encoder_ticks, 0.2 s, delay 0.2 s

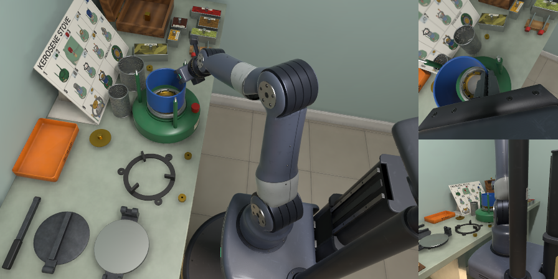R joints 56 25 93 16 26 157, 389 -434 196, 44 -43 -79, -71 -71 -1, 5. Torso joints 458. Base. Camera 276 355 1035, -1 -54 -84, -99 -12 9
2683,2332,3105,2236,2343,3834,5,458,0,0,2048

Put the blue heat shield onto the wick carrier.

2669,2340,3125,2172,2307,3904,1,458,0,0,2048
